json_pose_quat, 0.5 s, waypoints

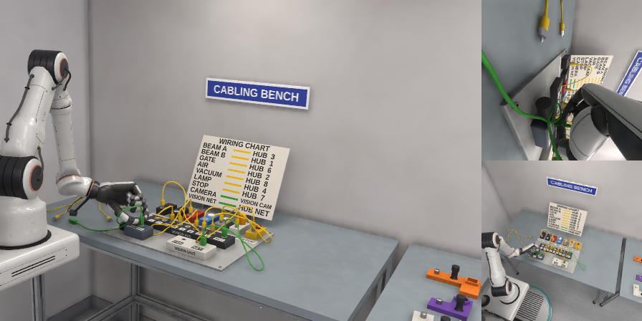R 512 -58 61, 5 -86 -51, 100 3 6, 2, tips 23 50 154, 26 81 157, 9 64 89, -14 62 79, -31 59 72. Base. Camera -714 -1129 671, 85 48 -22, 50 -87 6
{"arm": {"position": [0.512, -0.058, 0.061], "rotation": [0.374, 0.616, 0.611, -0.327], "gripper": 0.002, "thumb": [0.023, 0.050, 0.154], "index": [0.026, 0.081, 0.157], "middle": [0.009, 0.064, 0.089], "ring": [-0.014, 0.062, 0.079], "little": [-0.031, 0.059, 0.072]}, "base": [0.000, 0.000, 0.000]}

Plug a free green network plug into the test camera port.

{"arm": {"position": [0.511, -0.060, 0.053], "rotation": [0.374, 0.614, 0.612, -0.330], "gripper": 0.000, "thumb": [0.028, 0.072, 0.143], "index": [0.031, 0.058, 0.144], "ring": [-0.015, 0.062, 0.079]}, "base": [-0.001, -0.001, 0.000]}
